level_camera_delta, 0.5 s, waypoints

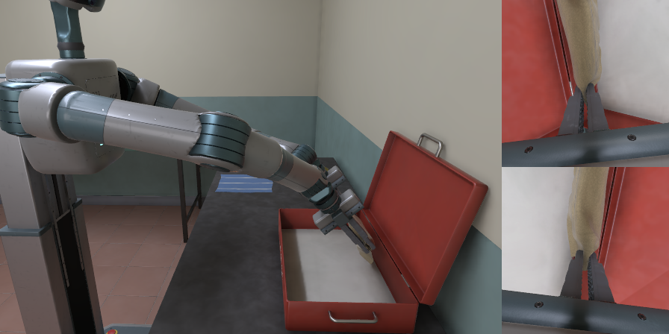R 322 514 841, 65 76 0, 76 -65 -3, 9. L 330 516 1037, 65 76 -6, -76 65 4, 6. Base. Camera 625, 0 31 95, 100 1 0

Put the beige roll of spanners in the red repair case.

R518519498500500493496 L517520499499500493498 B500500500
